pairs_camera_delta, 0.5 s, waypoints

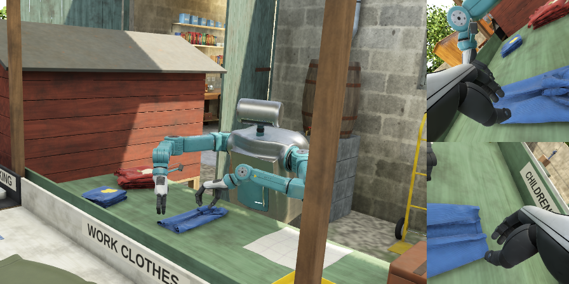R -209 277 1786, -3 95 30, 1 30 -95, 25, tips 15 27 124, 21 66 125, 4 66 125. L -33 259 1804, -33 90 27, 93 36 -7, 24, tips 15 -27 124, 21 -66 125, 4 -66 125. Base. Camera 718, 6 -98 -20

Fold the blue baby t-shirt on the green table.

R: position x=-4 y=+6 z=+1 rotation rx=-5.1 ry=+16.5 rz=+1.0 grip=+1 thumb thumb_x=+0 thumb_y=+1 thumb_z=+0 index index_x=+0 index_y=+0 index_z=+0 middle middle_x=+0 middle_y=+0 middle_z=+0 | L: position x=-86 y=+38 z=-78 rotation rx=+7.2 ry=-24.6 rz=-20.7 grip=+1 thumb thumb_x=+0 thumb_y=+0 thumb_z=+0 index index_x=+0 index_y=+0 index_z=+0 middle middle_x=+0 middle_y=+0 middle_z=+0 | base forward=+0 left=+0 turn_left=+0.0
